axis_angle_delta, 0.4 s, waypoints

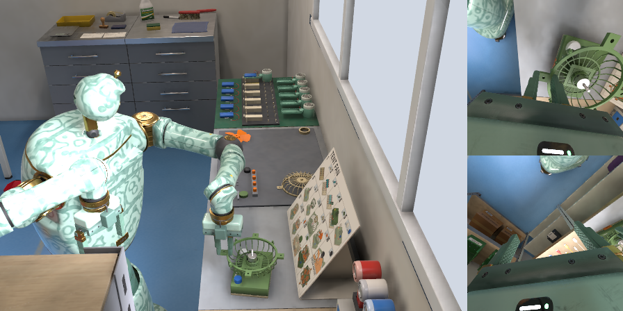R 378 -260 277, 0 0 -100, 0 100 0, 110. L 541 38 101, 1 1 -100, 92 38 1, 23. Base. Camera 1203 -938 1113, -46 73 -50, 86 52 -3

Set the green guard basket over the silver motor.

right position: 0.0 0.0 0.0
left position: 0.1 0.0 -0.2; gripper: 6.4
base: 0.0 0.0 0.0
